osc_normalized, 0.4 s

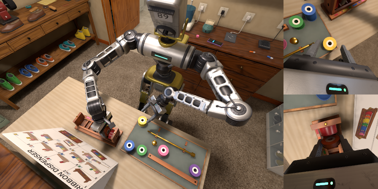R 529 -116 69, 9 15 -98, 99 8 10, 54. L 349 38 91, 50 -42 -76, -65 -76 0, 68. Base. Camera 688 178 799, -53 -27 -81, -47 88 1

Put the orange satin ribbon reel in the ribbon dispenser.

[-0.003, -0.001, -0.041, 0.000, 0.000, 0.000, 0.17, 0.072, -0.062, -0.140, 0.000, 0.000, 0.000, -0.23, 0.000, 0.000, 0.000]
